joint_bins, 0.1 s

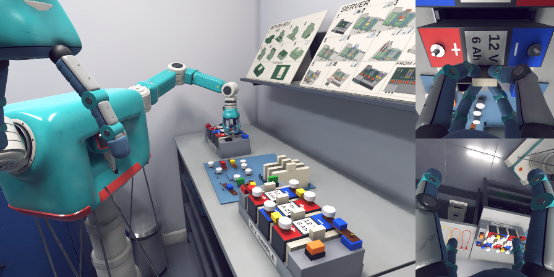R joints 122 88 -87 89 -61 115 121, 387 -418 1275, -1 0 -100, 0 100 0, 126, tips 0 -73 123, 72 0 123, 0 72 123, -72 0 123. L joints 78 102 -91 100 -76 71 87, 379 546 974, 0 -1 -100, 24 97 -1, 17, tips 0 15 122, 16 0 122, 0 -15 122, -15 0 122. Torso joints 462. Base. Camera 587 -578 1341, -27 91 -32, 96 27 -7

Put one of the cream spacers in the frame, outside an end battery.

128 128 128 128 128 128 128 255 128 128 128 128 128 128 128 128 128 128 128 128 128 128 128 128 128 128 128 29 128 144 137 150 128 143 128 106 143 105 128 144 128 128 128 128
